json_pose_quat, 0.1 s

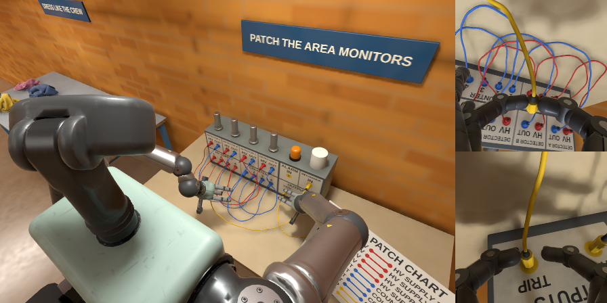R 715 -86 61, 54 18 -82, -5 98 18, 21, tips 0 -20 129, 23 103 129, 0 18 130, -23 98 133. L 488 245 182, 57 10 -82, -27 96 -6, 8, tips 0 16 129, 23 -78 145, 0 -10 132, -23 -78 145. Base. Camera 5 -287 1071, 56 48 -68, 59 -80 -9
{"right": {"position": [0.715, -0.086, 0.061], "rotation": [0.280, 0.002, 0.955, 0.096], "gripper": 0.021, "thumb": [0.000, -0.020, 0.129], "index": [0.023, 0.103, 0.129], "middle": [0.000, 0.018, 0.130], "ring": [-0.023, 0.098, 0.133]}, "left": {"position": [0.488, 0.245, 0.182], "rotation": [0.304, -0.139, 0.942, 0.010], "gripper": 0.008, "thumb": [0.000, 0.016, 0.129], "index": [0.023, -0.078, 0.145], "middle": [0.000, -0.010, 0.132], "ring": [-0.023, -0.078, 0.145]}, "base": [0.000, 0.000, 0.000]}

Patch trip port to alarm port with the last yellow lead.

{"right": {"position": [0.715, -0.087, 0.061], "rotation": [0.280, 0.001, 0.955, 0.095], "gripper": 0.020, "thumb": [0.000, -0.019, 0.129], "ring": [-0.023, 0.102, 0.130]}, "left": {"gripper": 0.000, "thumb": [0.000, 0.008, 0.123], "middle": [0.000, 0.002, 0.125]}}
